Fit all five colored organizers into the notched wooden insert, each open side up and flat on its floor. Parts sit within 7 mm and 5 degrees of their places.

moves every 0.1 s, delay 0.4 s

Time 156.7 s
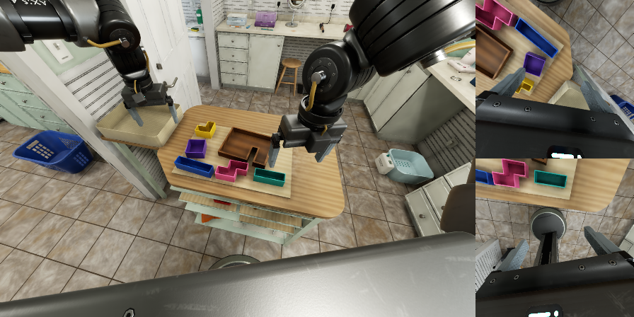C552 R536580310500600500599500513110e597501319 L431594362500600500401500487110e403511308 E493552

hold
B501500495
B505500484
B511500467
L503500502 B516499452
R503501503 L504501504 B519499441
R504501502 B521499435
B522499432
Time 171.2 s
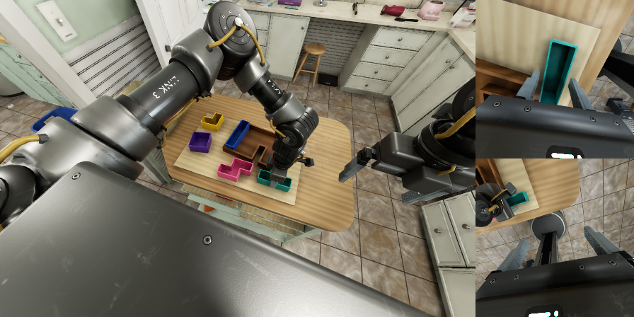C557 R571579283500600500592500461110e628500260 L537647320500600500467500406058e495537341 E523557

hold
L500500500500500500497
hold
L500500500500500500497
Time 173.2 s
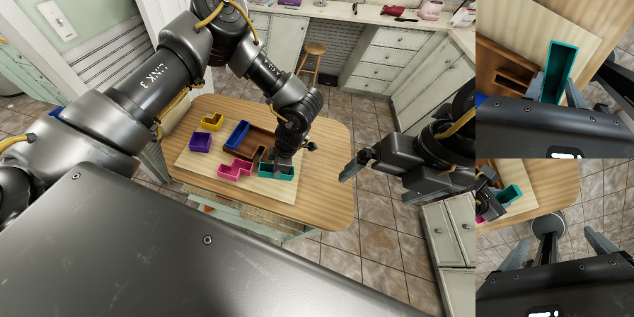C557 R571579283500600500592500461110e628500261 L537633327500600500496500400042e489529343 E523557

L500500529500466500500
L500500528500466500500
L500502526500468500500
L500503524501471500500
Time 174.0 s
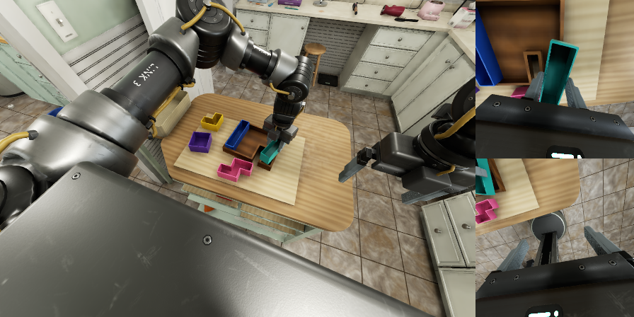C557 R571579283500600500592500461110e628500260 L537631351500600500582500442042e482534347 E523557

hold
hold
L501501500
L501504500501500500500
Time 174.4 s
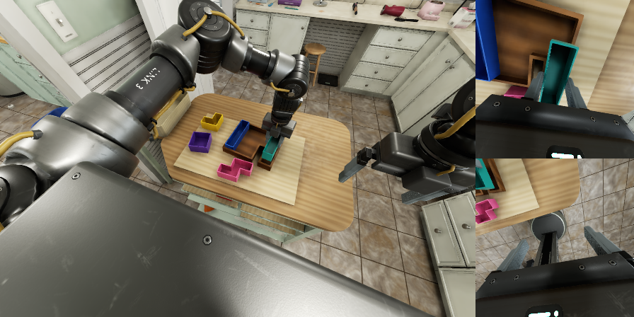C557 R571579283500600500592500461110e628500261 L537633354500600500589500455042e482537348 E523557

L501509500
L500513500
L500515500
L499516499
L499517499
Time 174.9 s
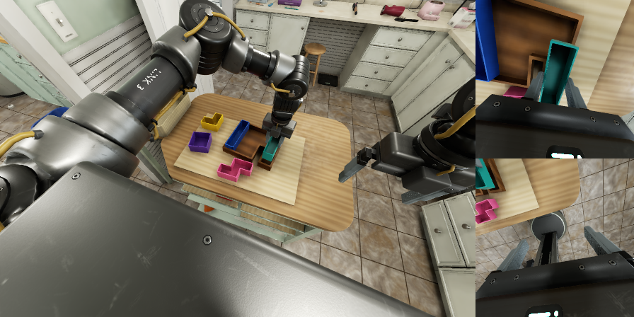C557 R571579283500600500592500461110e628500261 L538634354500600500589500455042e483538348 E523557

L499517498
L499513498
L499508499
L500504500
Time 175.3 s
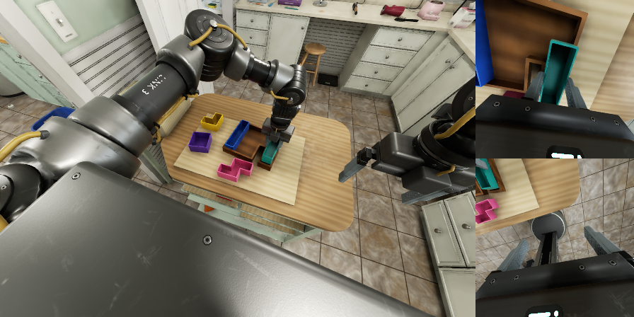C557 R571579283500600500592500461110e628500261 L538641354500600500589500455042e484543348 E523557

hold
hold
hold
L500500500500500500508
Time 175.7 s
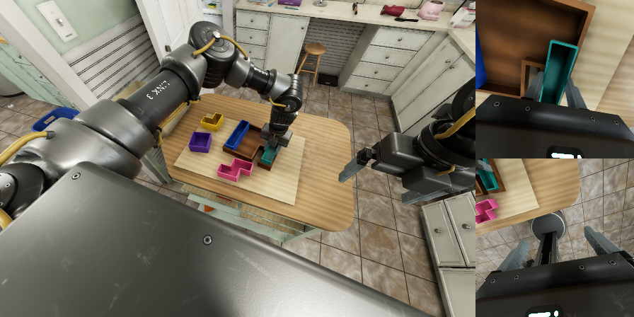C557 R571579283500600500592500461110e628500261 L537646354500600500589500455042e484546348 E523557

hold
hold
hold
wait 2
L500496500
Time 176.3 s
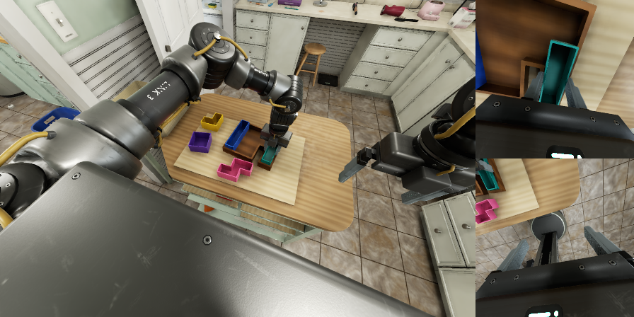C557 R571579283500600500592500461110e628500261 L537646354500600501589501455049e484546348 E523557

L500490500499500499500
L499478500
L498464500500501500500e495472500
L490462507500507500500e487467502
L474474519500517500500
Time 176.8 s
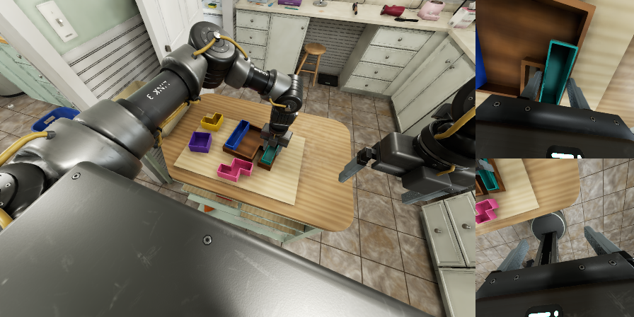C557 R571579283500600500592500461110e628500261 L537644354500600500589500455050e484545348 E523557

L460489529500524500500
L454499534499528500500
L453503535500529500540
L454503535500529500540
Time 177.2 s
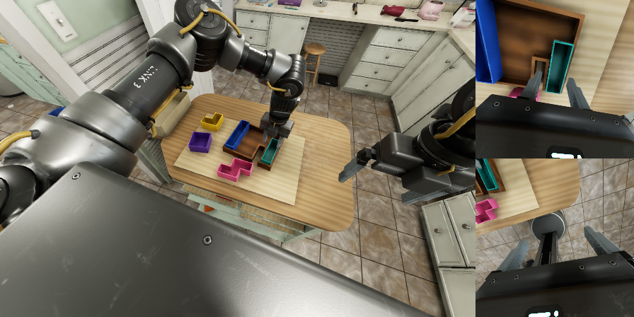C557 R571579283500600500592500461110e628500261 L532631358500600500583500445050e477533350 E523557

L455502533500529501540e466501507
L455503534501529501538e465511508
L455504534501529500500e465515507
L454504535500529500500e468511504
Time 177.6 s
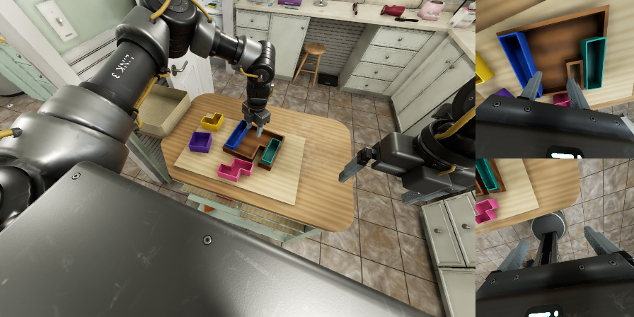C557 R571579283500600500592500461110e628500260 L513631372501600499553499415064e462530353 E523557

L453505534500529500500e474511503
L455504534500529500500e477511502
L459507531501526500500e483511501
L464512526501523501500e490514501
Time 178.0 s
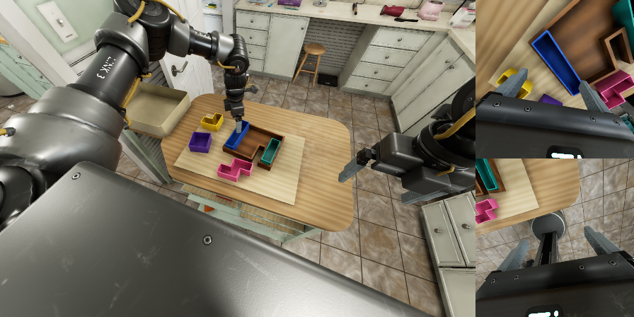C557 R571579283500600500592500461110e628500260 L493632387500600499513499401102e447534356 E523557

L474514519500517501500e494515502
L486514510500509500500e499511501
L495511504e502507500
L500505501e502504500
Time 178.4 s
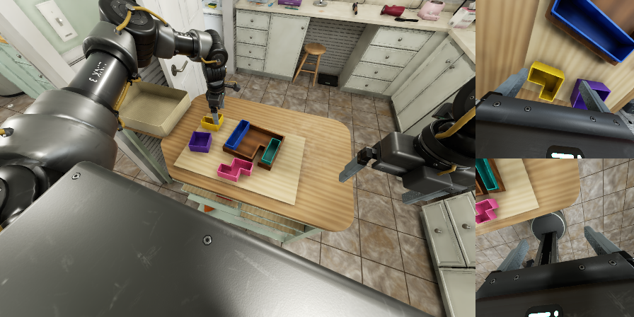C557 R571578283500600500592500461110e628499260 L475635400500600500475500403102e439539357 E523557

hold
hold
hold
L500506500501501500500
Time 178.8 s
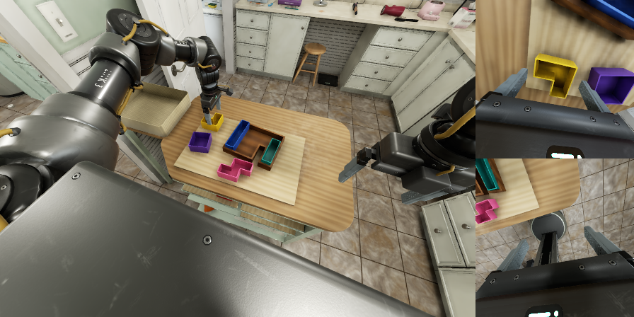C557 R571579283500600500592500461110e628500260 L471640403500600499467499406102e440543357 E523557

L500512499
L500516499
L501515500
L501510500
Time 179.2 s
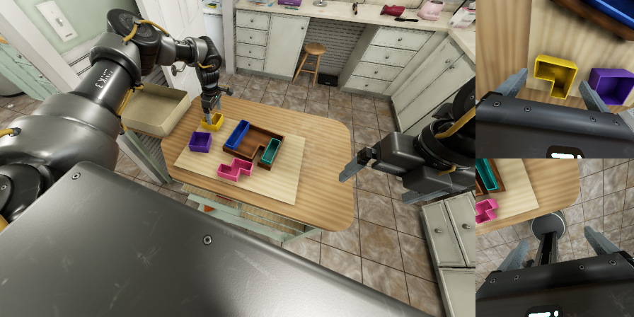C557 R571579283500600500592500461110e628500260 L472641403500600500466500406102e439544357 E523557

L500505499500500500497
hold
L500500500500500500497
hold
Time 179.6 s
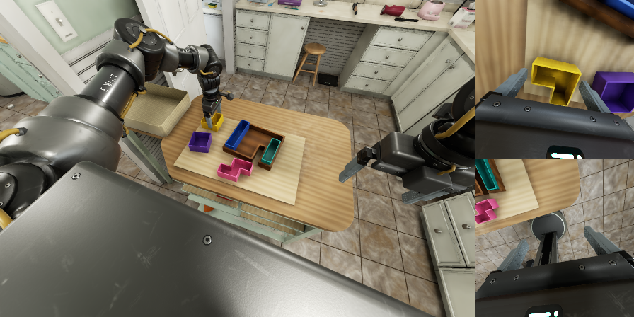C557 R571579283500600500592500461110e628500260 L472647403500600500466500406102e441547357 E523557

L500500500500500500497
hold
L500500500500500500497
hold
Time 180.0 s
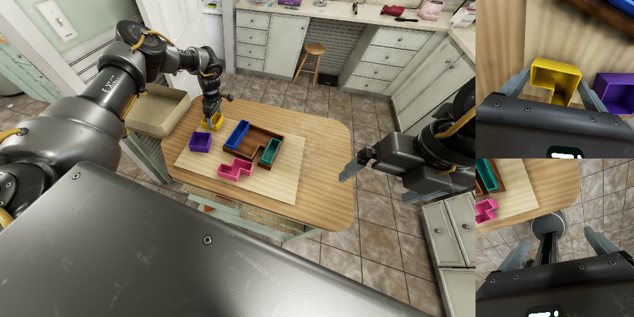C557 R571579283500600500592500461110e628500261 L472647403500600500466500406096e441548357 E523557

L500500499500500500497
hold
L500499500500500500497
hold
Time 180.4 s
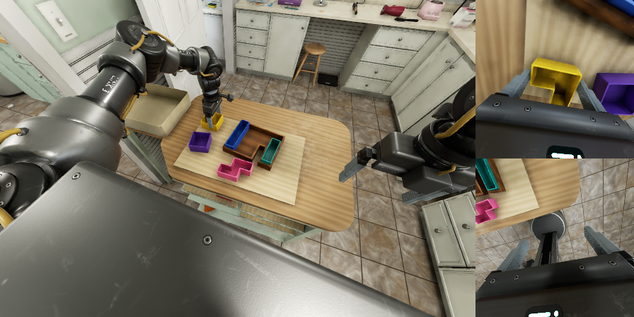C557 R571579283500600500592500461110e628500260 L472647403500600500466500406090e441548357 E523557

L500499500500500500497
L500493499500499500500
L502485499500496500500
L507476497500486500497
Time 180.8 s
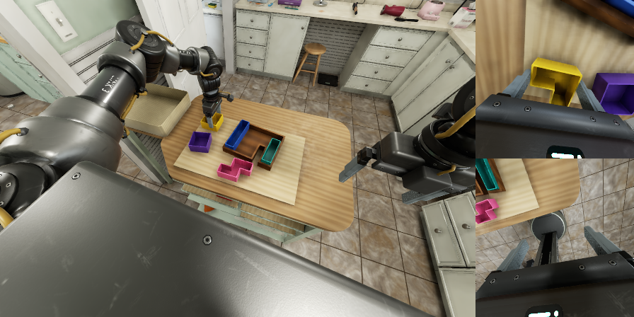C557 R571579283500600500592500461110e628500260 L472647403500600500466500406086e441548357 E523557

L513471494500476500500
L517474492500468500500
L519482491500465500500
L519488491500464500500
